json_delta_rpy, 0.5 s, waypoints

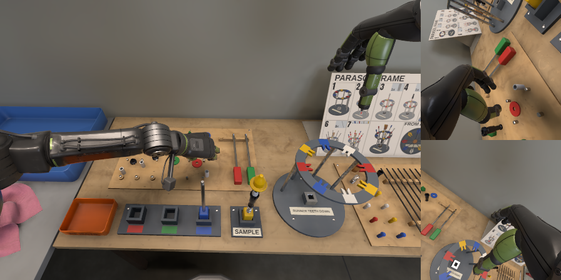R 423 -253 412, 0 0 -100, 100 0 0, 96, tips 15 -12 123, 21 106 124, 4 106 125, -13 107 122, -28 104 102. L 495 26 87, 45 4 -89, -11 99 -1, 32, tips 15 -24 124, 23 -70 126, 6 -70 125, -10 -40 66, -21 -39 59. Base. Head 0 49. Camera 101 -1 619, 66 0 -75, 0 -100 0

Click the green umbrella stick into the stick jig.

{"right": {"position": {"x": -0.1, "y": -0.7, "z": -0.1}}, "left": {"position": {"x": -9.7, "y": -152.1, "z": -21.1}, "rotation": {"roll": -3.6, "pitch": 32.3, "yaw": -6.9}, "thumb": {"thumb_x": 0.1, "thumb_y": -0.3, "thumb_z": 0.0}, "index": {"index_x": -0.2, "index_y": 0.2, "index_z": 0.0}, "middle": {"middle_x": 0.0, "middle_y": -0.1, "middle_z": 0.0}, "little": {"little_x": -0.4, "little_y": 0.0, "little_z": -0.6}}}
